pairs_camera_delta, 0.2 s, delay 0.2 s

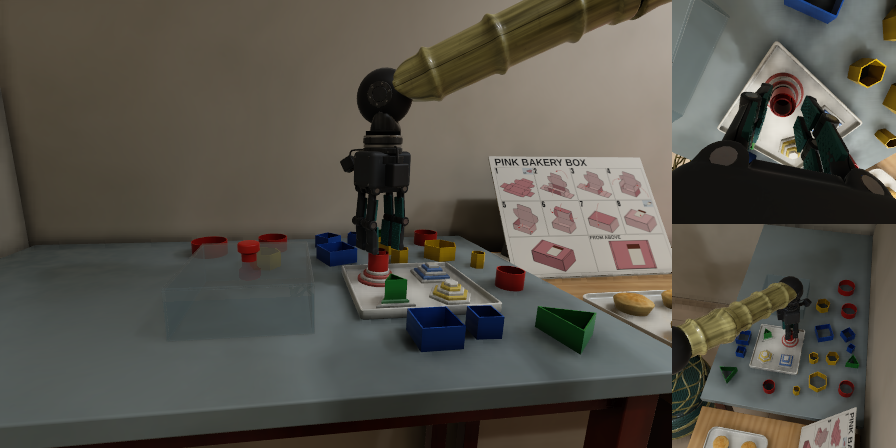R 75 26 607, 0 98 21, 86 -10 49, 40. Camera 233, 1 -98 -21

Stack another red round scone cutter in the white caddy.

position x=+38 y=-33 z=-9 grip=+22
